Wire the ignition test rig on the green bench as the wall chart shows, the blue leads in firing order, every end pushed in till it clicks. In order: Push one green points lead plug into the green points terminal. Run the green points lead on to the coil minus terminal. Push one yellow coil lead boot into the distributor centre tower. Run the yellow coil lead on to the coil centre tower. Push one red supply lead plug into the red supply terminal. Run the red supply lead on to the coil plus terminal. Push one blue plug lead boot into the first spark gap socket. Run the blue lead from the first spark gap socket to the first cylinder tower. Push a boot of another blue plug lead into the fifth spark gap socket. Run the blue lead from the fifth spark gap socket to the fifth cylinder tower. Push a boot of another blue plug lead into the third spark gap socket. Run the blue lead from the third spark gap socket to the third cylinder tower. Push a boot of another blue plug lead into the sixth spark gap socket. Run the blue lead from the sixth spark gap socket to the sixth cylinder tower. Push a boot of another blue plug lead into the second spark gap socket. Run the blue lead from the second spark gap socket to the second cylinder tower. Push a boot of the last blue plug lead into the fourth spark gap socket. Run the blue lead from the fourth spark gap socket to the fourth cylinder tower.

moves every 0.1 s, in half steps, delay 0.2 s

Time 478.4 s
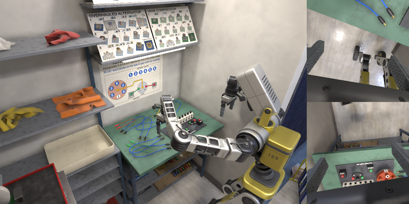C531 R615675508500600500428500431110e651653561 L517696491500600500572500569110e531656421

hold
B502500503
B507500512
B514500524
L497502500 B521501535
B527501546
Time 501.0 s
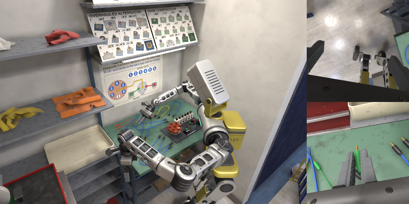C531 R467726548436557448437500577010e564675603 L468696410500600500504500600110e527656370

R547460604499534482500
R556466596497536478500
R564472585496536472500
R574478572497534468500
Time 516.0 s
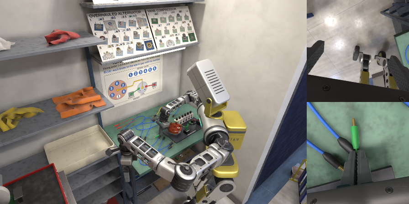C531 R510757549483598489446500584002e575697600 L468696410500600500504500600110e527656370

R500480500
R499464502
R489472512
R479492522
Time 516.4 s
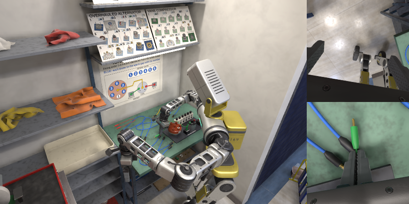C531 R510754549483598489446500584002e575696600 L468696410500600500504500600110e527656370

R474500528
R477502525
R487514515
R494526505
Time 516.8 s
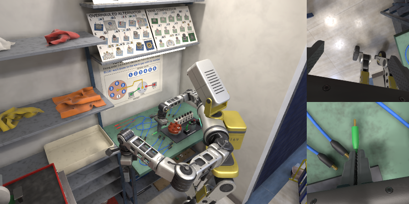C531 R506752553484598489446501584002e574694601 L468696410500600500504500600110e527656370

R500524500
R500512500502500501516
hold
hold
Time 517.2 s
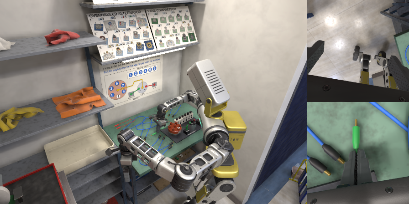C531 R505756555483598489446500584002e574696600 L468696410500600500504500600110e527656370

hold
R500496500
R498476499
R495454496
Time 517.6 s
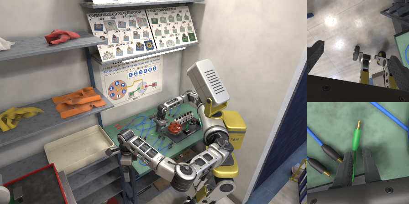C531 R505756555483598489446500584018e574696600 L468696410500600500504500600110e527656370

R489448494
R484450491500500500511
R481450489
R483452490
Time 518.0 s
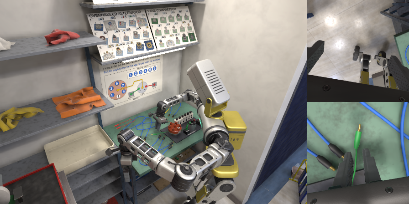C531 R503747554483598489446500584019e573695601 L468696410500600500504500600110e527656370

R485462494
R489476494
R495488496
hold
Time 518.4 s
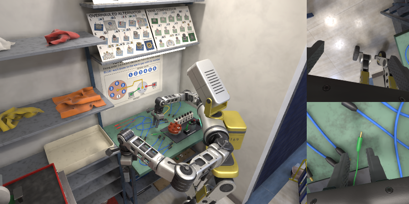C531 R500738552483598489446500584029e568696599 L468696410500600500504500600110e527656370

hold
hold
R502520501497516508495
R503538502495532514500
R504544501493536517500
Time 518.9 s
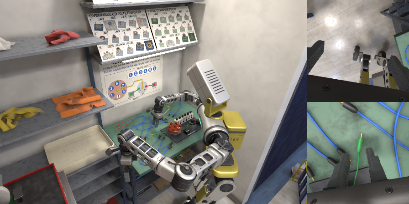C531 R499737552483598489446500584029e567696599 L468696410500600500504500600110e527656370

R504542501493536517500
R504542501493536517500
R504542501493534517500
R497544500496522512500
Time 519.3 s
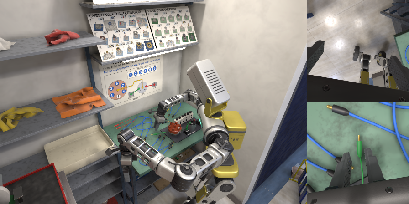C531 R500745552471595490465499594024e574695601 L468696410500600500504500600110e527656370

R488544499
R487538498
R491526498
R496516499
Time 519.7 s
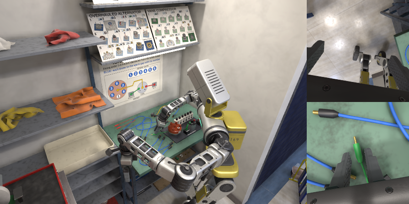C531 R499755552460592494485500599024e577698600 L468696410500600500504500600110e527656370

R497510500
hold
hold
hold
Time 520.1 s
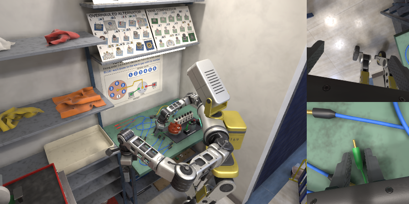C531 R498759552461592494484500599024e577701599 L468696410500600500504500600110e527656370

R500500500500500500476
hold
hold
hold
hold
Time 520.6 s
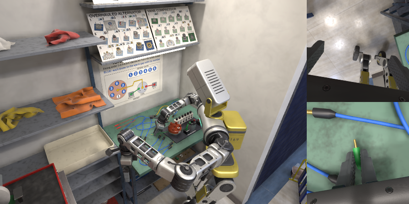C531 R498760552461592494484500599010e577701599 L468696410500600500504500600110e527656370

hold
R494474498
R491450498498500499500
R494434501495506494500
R502430504490512490500
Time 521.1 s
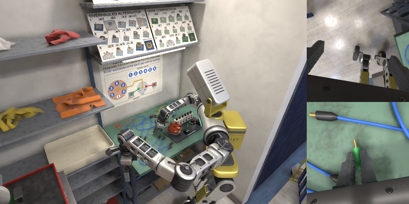C531 R497756552460592494484500599010e576701599 L468696410500600500504500600110e527656370

R517436510480522483500
R533448517473530475500
R543458519469534472500
R547466520469534472500
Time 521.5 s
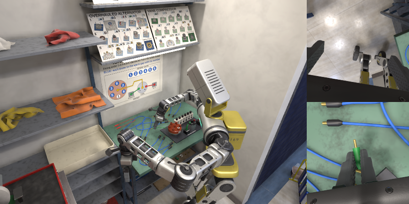C531 R499742553468594488497512599010e575695601 L468696410500600500504500600110e527656370

R547472517467534473500
R546476514469532475500
R545476513471532476500
R546476514471532476500
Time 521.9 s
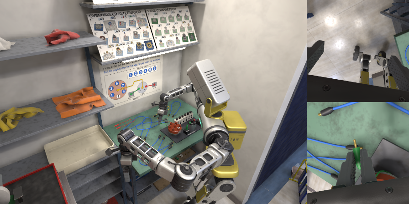C531 R509735557482594471526532591010e582676605 L468696410500600500504500600110e527656370

R548476516471534476500
R550478517469534475500
R554478518467536473500
R555476516467538473500
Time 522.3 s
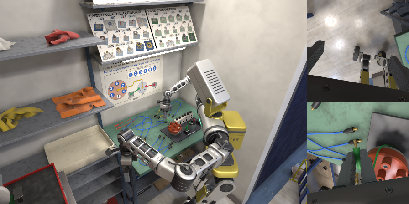C531 R519730560489589455554543573010e586650603 L468696410500600500504500600110e527656370

R556474514466538475500
R559476514466538475500
R559476514466538475500
R560476512466540475500
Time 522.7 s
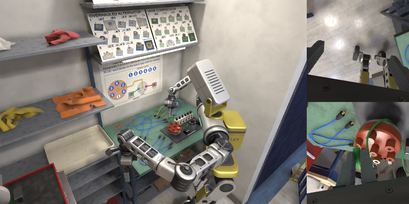C531 R530726564490579439576545547010e595641599 L468696410500600500504500600110e527656370

R563478512466540475500
R565478513466540475500
R566480512468540476500
R567482510468540476500
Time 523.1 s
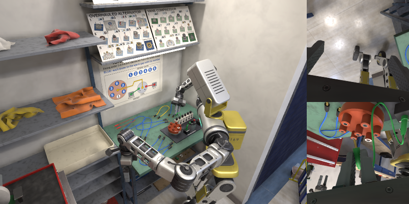C531 R545720567481562424593535505010e603635595 L468696410500600500504500600110e527656370

R571488505468540479500
R572494504470540480500
R570510500473538480500e523500489
R564528498477532483500
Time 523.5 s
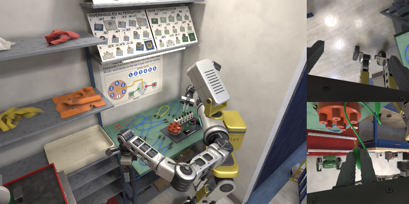C531 R560717569465547419594517469010e609631589 L468696410500600500504500600110e527656370

R542548497484520488500
R521560498492510494500
R508558499
R503546500
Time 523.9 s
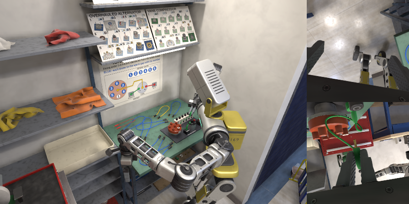C531 R571724568453539421586501449010e612634590 L469696410500600500504500600110e527656370

R500526500501500498500
hold
hold
hold
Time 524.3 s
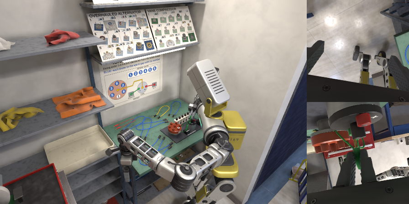C531 R571732568453539421586501449010e610641595 L468696410500600500504500600110e527656370

hold
R500500500
R500504500
R500508500
R500512500
R500512500
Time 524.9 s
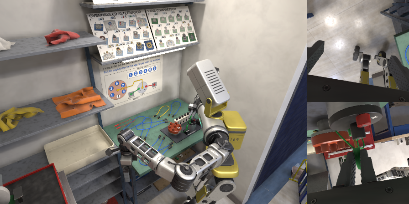C531 R572732568453539421586501449010e610642595 L468696410500600500504500600110e527656370

R500512500
R500510500
R500506500
hold
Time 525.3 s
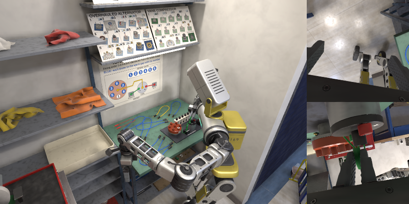C531 R572735568453539421586501449010e609644596 L468696410500600500504500600110e527656370

hold
R500504500
R500506500
R500510500
R500514500
R500514500501500498500
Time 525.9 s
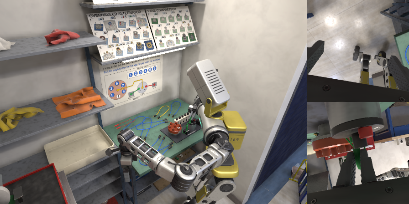C531 R572735568452539421586501449010e609644597 L468696410500600500504500600110e527656370

R500516500504500498500
R500520500
R500522500505500496500
hold
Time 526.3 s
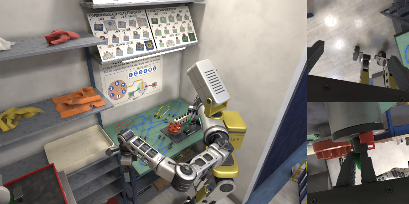C531 R572737568452539421586501449010e609646597 L468696410500600500504500600110e527656370

hold
hold
R500512500
R500506500505500496510
R500504500504500498507
